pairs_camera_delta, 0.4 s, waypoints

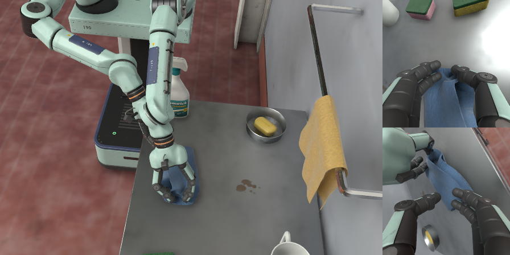R -85 53 1351, 47 84 27, -56 5 82, 24, tips 0 -24 176, 15 23 178, -15 23 178. L -41 212 1270, 21 92 34, -98 20 7, 22, tips 0 23 177, 15 -21 178, -15 -22 178. Camera 2033, 5 -64 -77

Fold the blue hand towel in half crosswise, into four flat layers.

R: position x=+12 y=+26 z=+14 rotation rx=-0.2 ry=+0.1 rz=+0.1 grip=+1 thumb thumb_x=+0 thumb_y=+0 thumb_z=+0 index index_x=+0 index_y=+1 index_z=+0 middle middle_x=+0 middle_y=+1 middle_z=+0 | L: position x=+0 y=+0 z=+0 grip=+1 thumb thumb_x=+0 thumb_y=+1 thumb_z=+0 index index_x=+0 index_y=+0 index_z=+0 middle middle_x=+0 middle_y=+0 middle_z=+0
